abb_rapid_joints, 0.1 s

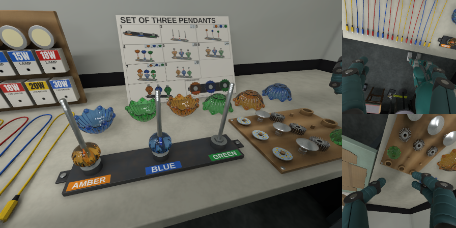R joints 98 112 -104 136 66 -75 25, 322 -473 135, 17 -37 -91, 90 44 -1, 55, tips 0 -37 145, 12 35 146, -12 35 146. L joints 11 125 10 117 -55 82 -55, 335 372 292, 0 0 -100, 7 -100 0, 126, tips 0 75 145, 12 -74 147, -12 -74 147. Torso joints 470. Base. Head -18 32. Camera 192 -28 242, 80 -26 -53, -31 -95 0
T_ROB_R: MoveAbsJ [97.8,112.0,-104.4,136.4,65.9,-74.9,24.7], vmax, fine, tool0;
T_ROB_R: g_MoveTo 55.5;
T_ROB_R: Set_thumb [0.0,-37.3,145.1];
T_ROB_R: Set_index [11.5,35.2,146.1];
T_ROB_R: Set_middle [-11.5,35.3,146.3];
T_ROB_L: MoveAbsJ [10.8,124.9,10.1,116.6,-55.2,81.9,-55.3], vmax, fine, tool0;
T_ROB_L: g_MoveTo 126.1;
T_ROB_L: Set_thumb [0.0,75.1,145.4];
T_ROB_L: Set_index [11.5,-74.1,146.5];
T_ROB_L: Set_middle [-11.5,-74.1,146.5];
Set_torso [470.0];
Set_base [0.0,0.0,0.0];
Set_head [-17.9,32.3];

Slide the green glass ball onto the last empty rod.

T_ROB_R: MoveAbsJ [92.1,110.1,-107.6,137.8,57.9,-70.3,30.6], vmax, fine, tool0;
T_ROB_R: g_MoveTo 55.9;
T_ROB_R: Set_thumb [0.0,-36.9,145.1];
T_ROB_R: Set_index [11.5,34.9,146.2];
T_ROB_R: Set_middle [-11.5,35.1,146.4];
T_ROB_L: MoveAbsJ [11.0,124.9,10.1,116.6,-55.2,82.0,-55.2], vmax, fine, tool0;
